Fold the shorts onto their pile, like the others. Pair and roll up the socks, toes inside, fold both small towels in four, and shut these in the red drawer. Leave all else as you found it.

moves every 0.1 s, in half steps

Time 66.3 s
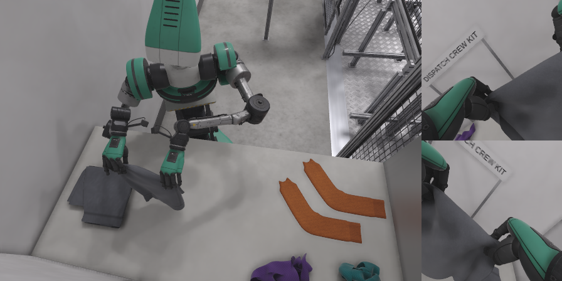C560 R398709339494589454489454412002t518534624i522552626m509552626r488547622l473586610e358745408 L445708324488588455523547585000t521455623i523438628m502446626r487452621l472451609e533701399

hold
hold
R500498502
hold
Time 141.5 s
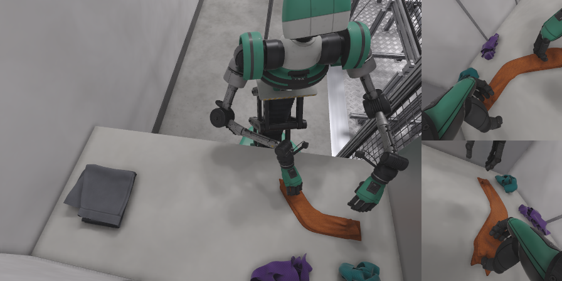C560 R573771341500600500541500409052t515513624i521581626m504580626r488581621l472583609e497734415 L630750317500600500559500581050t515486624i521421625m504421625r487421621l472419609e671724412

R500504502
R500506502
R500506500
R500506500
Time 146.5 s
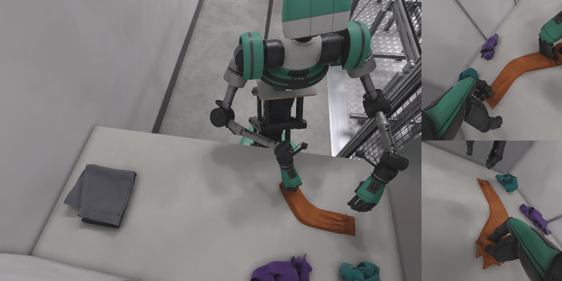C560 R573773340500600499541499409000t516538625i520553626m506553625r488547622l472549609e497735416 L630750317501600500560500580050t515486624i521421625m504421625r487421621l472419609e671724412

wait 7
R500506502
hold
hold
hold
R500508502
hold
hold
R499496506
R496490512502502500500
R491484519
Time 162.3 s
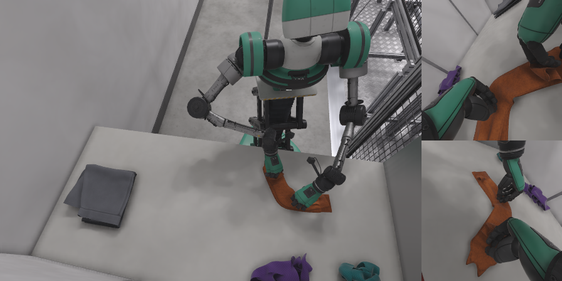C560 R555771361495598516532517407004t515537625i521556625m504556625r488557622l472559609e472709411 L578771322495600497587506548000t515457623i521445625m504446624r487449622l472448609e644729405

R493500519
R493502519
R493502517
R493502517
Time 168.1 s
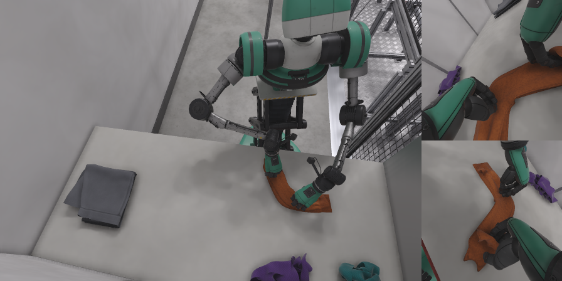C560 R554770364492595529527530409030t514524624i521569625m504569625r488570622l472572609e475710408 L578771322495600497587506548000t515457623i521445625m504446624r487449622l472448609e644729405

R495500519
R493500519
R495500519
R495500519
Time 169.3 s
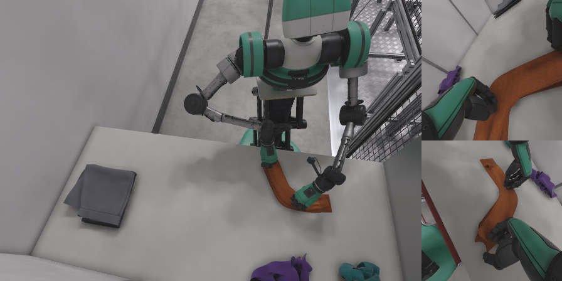C560 R551770376491595529527530409030t514524624i521569625m504570625r488570622l472572609e469708415 L578771322495600497587506548000t515457623i521445625m504446624r487449622l472448609e644729405

R496502510
Rm500500501
hold
L502508500
hold
Rt501498500i500503501m501502500r500502500l500502500 L502506500
R500496500t501492500i500509501m501509500r500508500l500508500e497492495 L504498501
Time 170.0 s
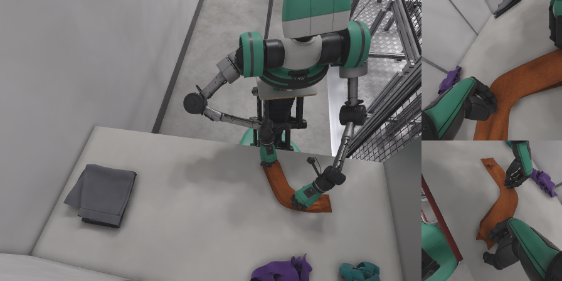C560 R550770377491595529527530409030t514524624i521569625m504570626r488570622l472572609e468708416 L578771322495600497587506548000t515457623i521445625m504446624r487449622l472448609e644729405

R500490500496500497500t500488500i500516500m501516499r500512500l501510500 L506488501
R500484498492502497500t500490500i500516499m500515499 L512474500
R500482498490502496500i500512499m500508499l500505500 L516462499r500501500
R502482498488502498500i500502500m499500500l500503500 L522458499500502500500t500503500m500498500r500494500l500495500e524486492
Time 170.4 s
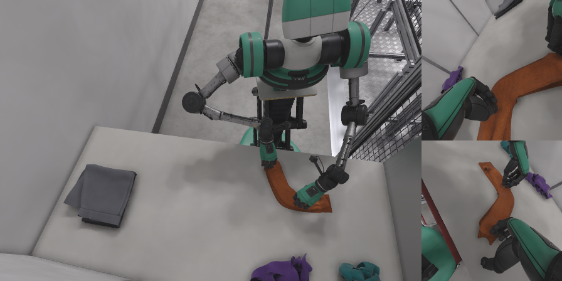C560 R550768376493596526527527407058t515513625i521586625m505585625r488582622l473582609e467706416 L579768322495600497587505548000t515460624i521444625m504445625r487449622l472448609e646728405

R502484498488500496500i500496500m499497500r500501500 L528464500502504498500e528484490
R503488496486500496500i500494500l500501500 L534468501502506498500l500495500
R503494494486500496500m500498500 L538476504502508498500l500497500
R505500493488502496500 L540478504500508498500
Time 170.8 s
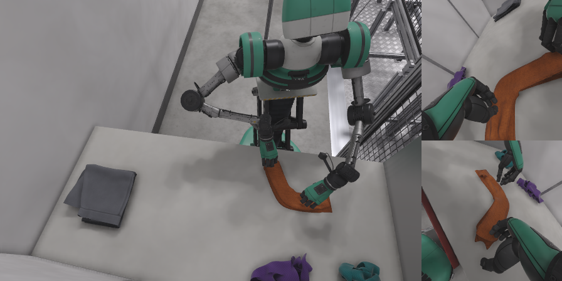C560 R551765375496598517527518405057t515511625i521583625m504583625r487583622l473585609e465705418 L585761322496600498589504545003t515462624i521444625m504444625r487444622l472442609e652726404

R508506489488500496500 L541482506503508496500
R512508488488500496500 L543484507503508496500
R514510488488500498500 L543486507502508498500
R514512488490500498500 L545492507502506498500
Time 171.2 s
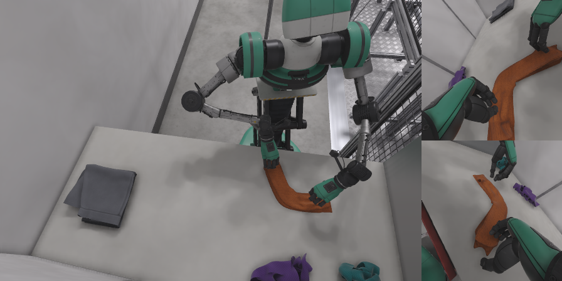C560 R553767372498600508527508404056t515511625i521582625m504582625r487583622l472585609e466707418 L595757324498600499592502540003t515462624i521444625m504444625r487443622l472441609e657724404

R514514486490500496500 L543494507502506498500
R512514488492500497500 L539496508
R512514490492500499500 L533496507500504498500
R507510491 L527498506500504498500
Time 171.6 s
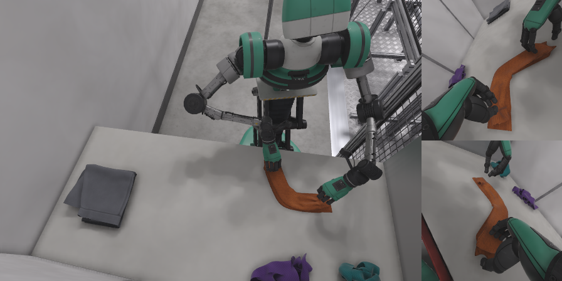C560 R556769370500600503527503404056t515511625i521582625m504582625r487583622l472585609e468710418 L603756325499600500593501537003t515462624i521444625m504444625r487443622l472441609e662724406

R505508493496500499500 L520498503
hold
L502500500
hold
hold
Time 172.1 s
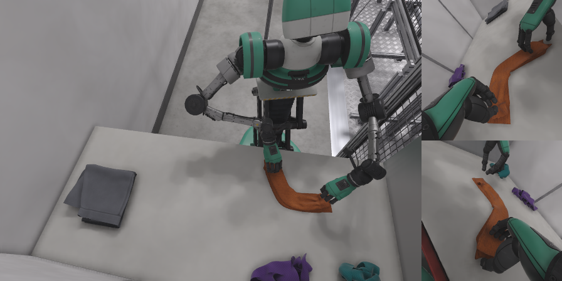C560 R557771368500600500527501404056t515511625i521582625m504582625r487583622l472585609e469711417 L606756326500600500593500536003t515462624i521444625m504444625r487443622l472441609e663723406

R502500500
R502504500
R500506500
R500506500
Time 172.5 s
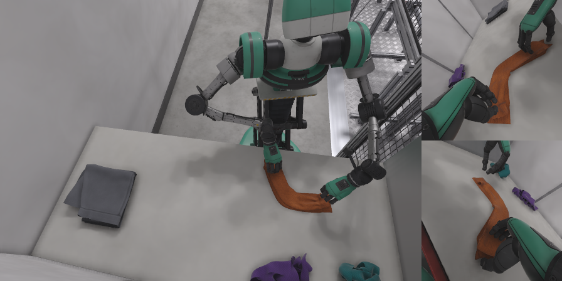C560 R557772368500600500527500404056t515511625i521582625m504582625r487583622l472585609e469711417 L606756326500600500593500536003t515462624i521444625m504444625r487443622l472441609e663723406

R500506500
R500506502
R500506502
R500506502
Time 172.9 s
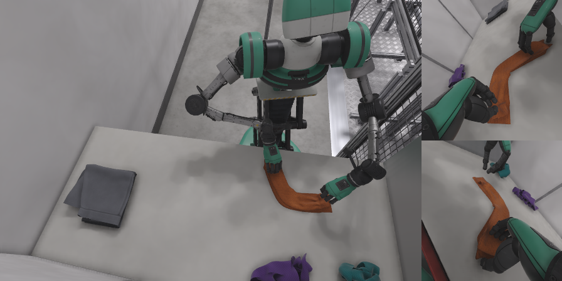C560 R557773368500600500527500404056t515511625i521582625m504582625r487583622l472585609e469711418 L606756326500600500593500536003t515462624i521444625m504444625r487443622l472441609e663723406

hold
hold
R500504500t500505500i500495500m500496501r500495500l500495500
R500504498
R501504496i500495500m500496500r500495500l500496500
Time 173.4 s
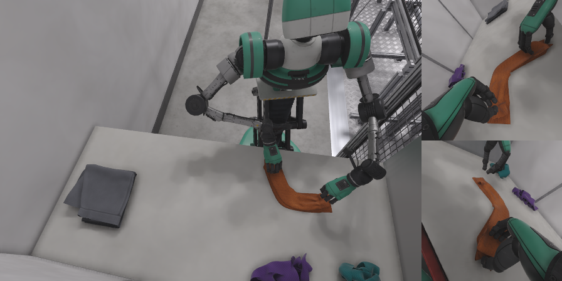C560 R557773368500600500527500404048t515515625i521579625m504579625r487579622l473580609e469712418 L606756326500600500593500536003t515462624i521444625m504444625r487443622l472441609e663723406

R501504496t500504500i500495500m500495500r500495500l500496500
R501504494t500504500i500495500m500495500r500495500l500496500
R501504494t500504500i500495500r500494500l500496500
R501506496t500504500i500496500m500496500r500494500l500496500
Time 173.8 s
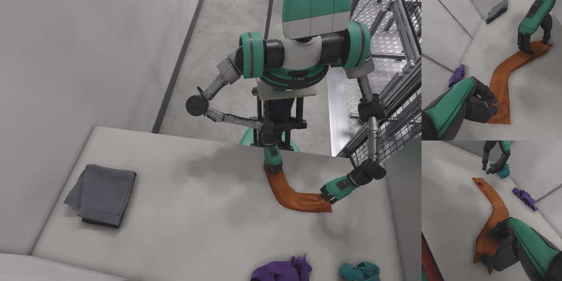C560 R558773366500600500527500404039t515519625i521573625m504574625r488572622l472576609e470712417 L606756326500600500593500536003t515462624i521444625m504444625r487443622l472441609e663723406

R501506496t500504500i500496501m500496501r500494500l500495500
R501504496t500505500i500496501m500496501r500494500
R501504496t500505500i500495500m500496501r500494500l500495500
R501506496t500505500i500493500m500495500r500494500l500495500
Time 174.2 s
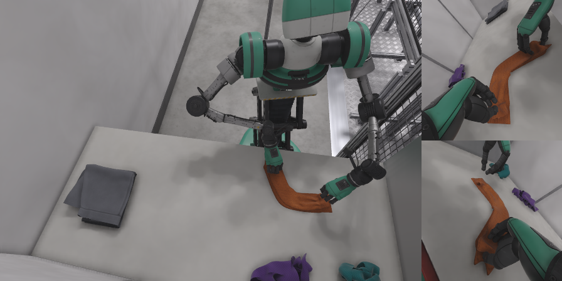C560 R558772365500600500527500404029t515525625i521569626m504569625r487565622l472570609e470712416 L606756326500600500593500536003t515462624i521444625m504444625r487443622l472441609e663723406

R501506494t500505500i500493500m500495500r500494500l500495500
R501506494t500505500i500494500m500495500r500494500l500495500
R501506496t500505499i500493499m500495500r500494500l500494500
R499504496t499505499i500493499m500495500r500494500l500494500
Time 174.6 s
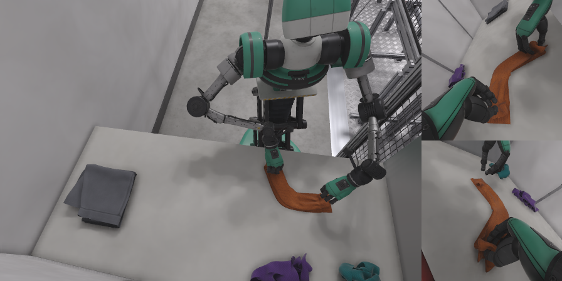C560 R558773364500600500527500404016t516530624i521561625m504562625r487557622l472563609e471712416 L606756326500600500593500536003t515462624i521444625m504444625r487443622l472441609e663723406

R499504496t499505500i500494500m500495500r500494500l500494500
R501504494i500495500m500496500r500494499l500494500
R501506494t500504500i500495500m500496500r500494499l500494500
R501506496t500505500i500495500m500496501r500494500l501494500
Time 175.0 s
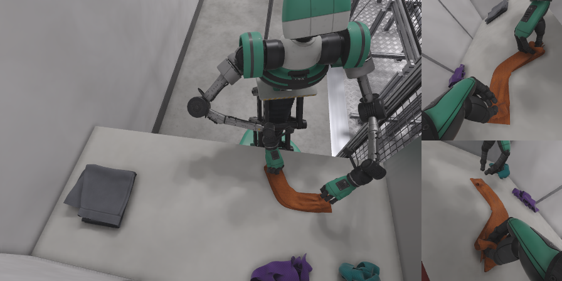C560 R559773363500600500527500404005t515534625i521554625m504556625r487550621l472555610e472713415 L606756326500600500593500536003t515462624i521444625m504444625r487443622l472441609e663723406

R501504496t500506500i500495500m500496501l501494500
R501504496t500506499i500495499m500496500l501494500
Rt500507499i500495499m500495500
Rt500504499m500495500
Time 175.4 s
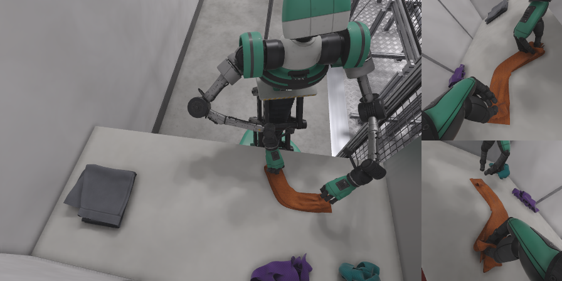C560 R559772362500600500527500404002t515534626i521551626m504552626r487547622l473549610e472713415 L606756326500600500593500536003t515462624i521444625m504444625r487443622l472441609e663723406

Ri500496499m500494500
Rt501514496i499494498m500497498
Rt503529489i498487494m501494496
Rt505542480i498480490m501491494
Rt506544477i499477489m501489494
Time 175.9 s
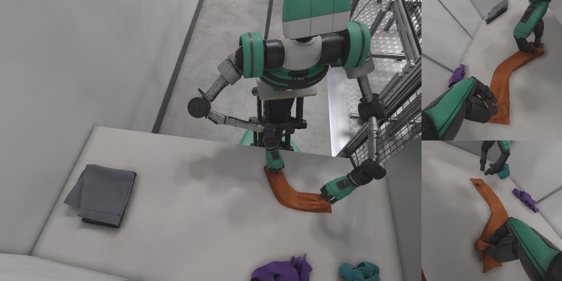C560 R559772362500600500527500404000t514536625i519551626m504551625r487547622l473549610e472713415 L606756326500600500593500536003t515462624i521444625m504444625r487443622l472441609e663723406

hold
hold
Rt506544476i498477488
R500500500500500500500
R498498500494500497500m504488494
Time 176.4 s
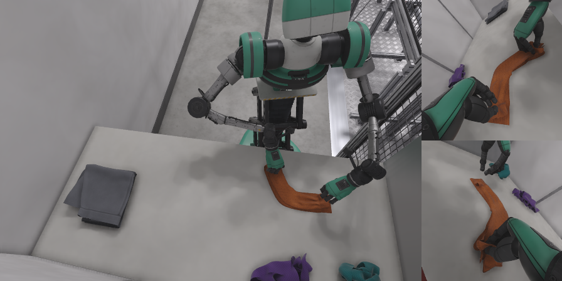C560 R559772362500600500527500404000t515536625i521551626m501551625r487547622l473549610e472713415 L606756326500600500593500536003t515462624i521444625m504444625r487443622l472441609e663723406

R496494501488500496500
R493486503483498493500
R491480505477498492500
R489478504473496492500
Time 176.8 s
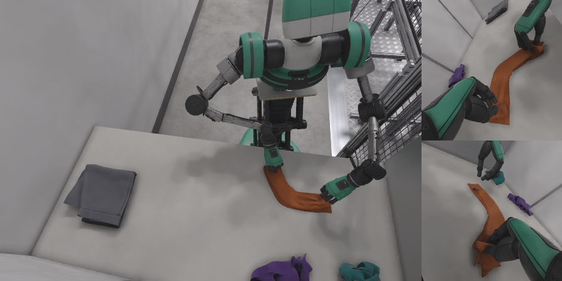C560 R558770362504599489528488405000t515537625i521551626m501551626r487547622l473549610e469711419 L606756326500600500593500536003t515462624i521444625m504444625r487443622l472441609e663723406

R489478504471496491500
R489482504471496489500t505542477
R487486504471496489500
R484490501473494490500i496474487
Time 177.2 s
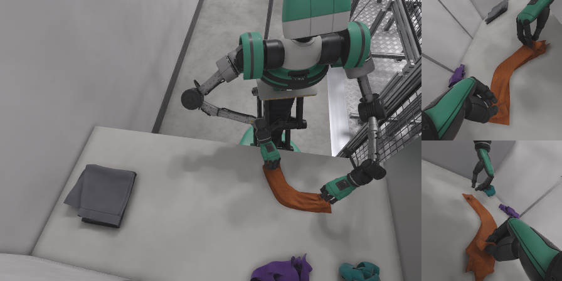C560 R556766362511594469530467410000t516540625i522553626m502548625r487547622l473548610e464709426 L606756326500600500593500536003t515462624i521444625m504444625r487443622l472441609e663723406

R482492497475490490500
R481494495476488488500
R479496493476488488500
R475496492476488488500
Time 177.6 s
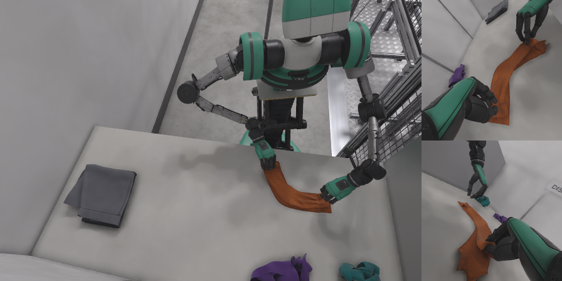C560 R552764361521586454533449420000t516540625i523553627m502548625r487547622l473548610e460705432 L606756326500600500593500536003t515462624i521444625m504444625r487443622l472441609e663723406

R475496492474490488500
R473498494474490488500
R472500496476488488500
R472502500479488491500
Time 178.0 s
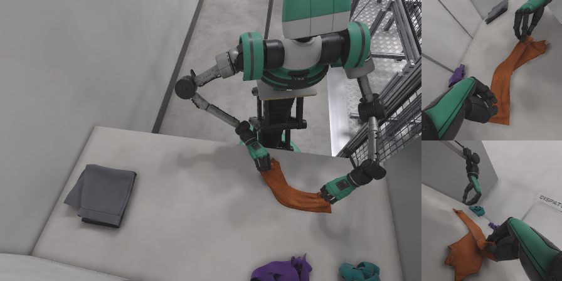C560 R547763359532575442534434434000t516541625i523553627m502548625r487547622l473548610e458701436 L606756326500600500593500536003t515462624i521444625m504444625r487443622l472441609e663723406

R473506504483490491500
R478512509489492494500
R482520513
R483522516498496500500
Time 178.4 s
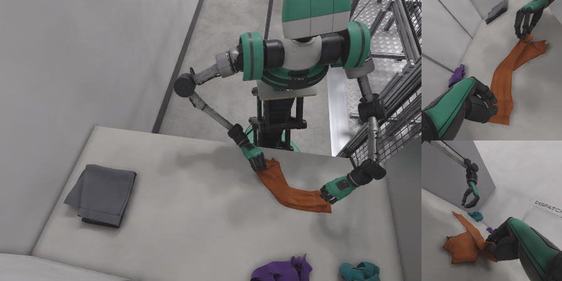C560 R543765361538568438535427441000t516541625i523554627m502548625r487547622l473548610e457700438 L606756326500600500593500536003t515462624i521444625m504444625r487443622l472441609e663723406

R483522518500496500500
R485520520
R484518522500498500500
R484514522500498500500
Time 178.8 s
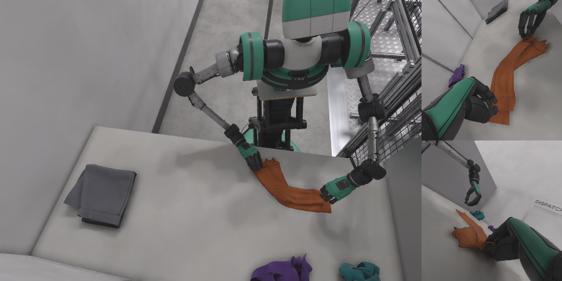C560 R539770365540568439536427442000t516541625i523554627m502548625r487547622l473548610e456699439 L606756326500600500593500536003t515462624i521444625m504444625r487443622l472441609e663723406

R487510520500498500500
R490506515
R492504511
hold
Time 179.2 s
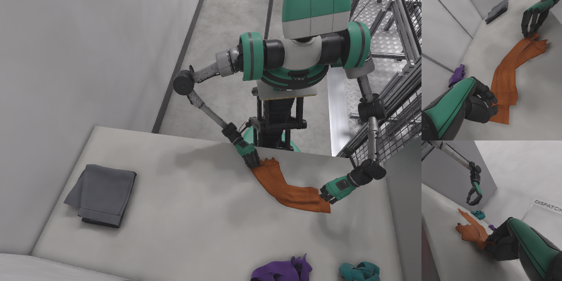C560 R537771368540568439537427443000t516541625i523554627m502548625r487547622l473548610e456698440 L606756326500600500593500536003t515462624i521444625m504444625r487443622l472441609e663723406

hold
hold
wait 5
R501494496502500502500
R503486492504502503500
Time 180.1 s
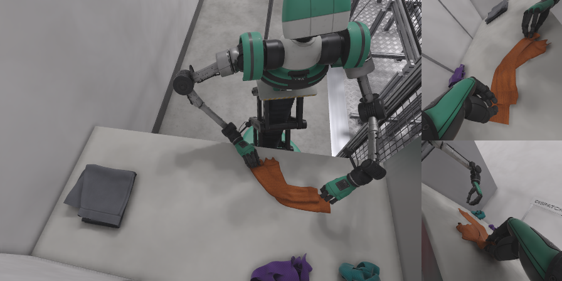C560 R537771368540569439537427442000t516541625i523554627m502548625r487547622l473548610e456698440 L606756326500600500593500536003t515462624i521444625m504444625r487443622l472441609e663723406

R506476487507504505500
R509470483509506505500
R513468484511506508500
R519470485513508508500
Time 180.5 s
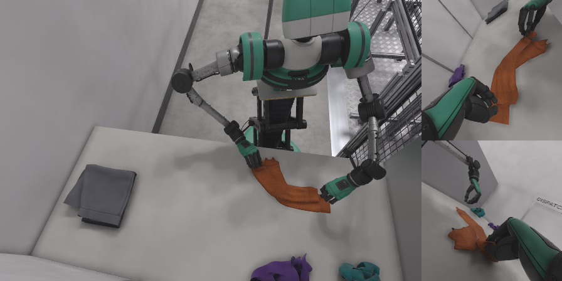C560 R538766365535574442538433436000t516541625i523554627m502548625r487547622l473548610e455694439 L606756326500600500593500536003t515462624i521444625m504444625r487443622l472441609e663723406

R526476488515510508500
R532484491513512508500
R535492495511514506500
R536496500510514504500e513532482
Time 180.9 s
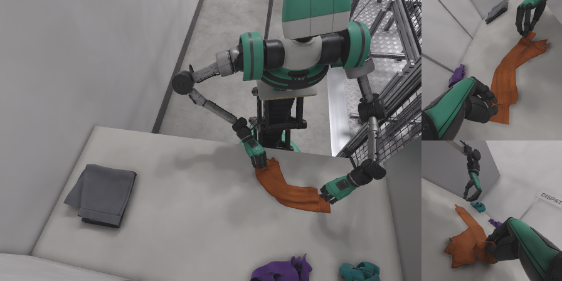C560 R544763363526581447535441427000t516541625i523553627m502548625r487547622l473548610e456697438 L606756326500600500593500536003t515462624i521444625m504444625r487443622l472441609e663723406

R538498504508512503500
R538496504507512505500
R538498506510514504500
R535498510508514503500
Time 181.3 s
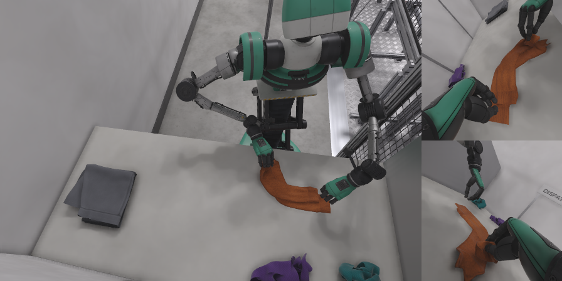C560 R552763364519584450529446421000t516541625i523553627m502548625r487547622l473548610e460705434 L606756326500600500593500536003t515462624i521444625m504444625r487443622l472441609e663723406

R524506516504512503500
R513514520500510502500
R505522523496508499500
R501526522494504497500
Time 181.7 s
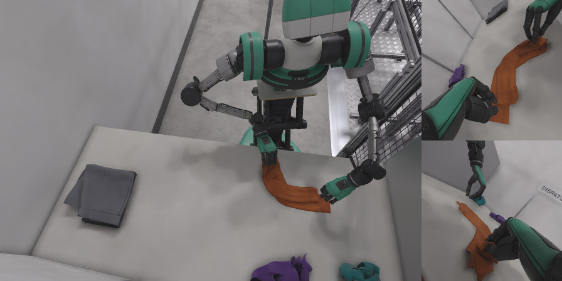C560 R555765367515585449524447419000t516541625i523553627m502548625r487547622l473548610e463712434 L606756326500600500593500536003t515462624i521444625m504444625r487443622l472441609e663723406

R497526522494502497500
R495520519494500499500
R495514517494500499500
R496508512
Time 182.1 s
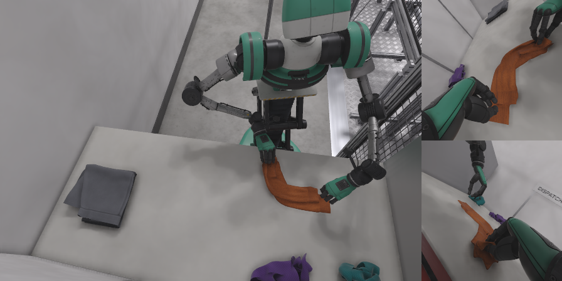C560 R554769371515583446523444421000t516541625i523553627m502548625r487547622l473548610e463713437 L606756326500600500593500536003t515462624i521444625m504444625r487443622l472441609e663723406

R497506506
R498502502
hold
hold
